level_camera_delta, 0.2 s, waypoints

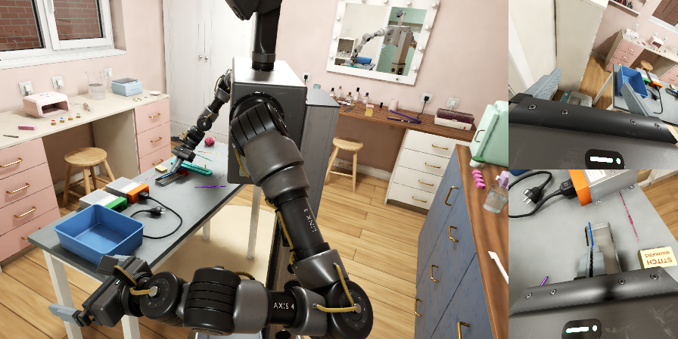R -330 756 1369, -42 68 -60, -82 1 58, 2. L -279 497 434, -87 31 38, 37 -9 93, 110. Base. Camera 811, 4 46 88, 100 -8 0

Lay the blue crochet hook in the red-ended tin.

R500513502501500500498 L500500500500500500500 B500500500
